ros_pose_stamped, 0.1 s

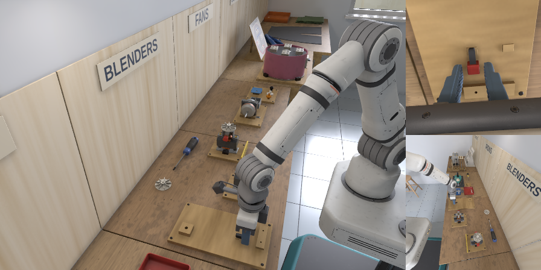R 333 405 33, 0 -1 -100, 18 -98 1, 28. Camera 185 915 695, 41 -73 -55, -87 -49 0
pose: {position: {x: 0.3335, y: 0.4048, z: 0.0332}, orientation: {x: 0.996, y: 0.092, z: 0.001, w: 0.003}}
gripper: {position: 0.0278}

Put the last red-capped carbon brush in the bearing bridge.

pose: {position: {x: 0.3335, y: 0.4049, z: 0.0260}, orientation: {x: 0.996, y: 0.092, z: 0.001, w: 0.004}}
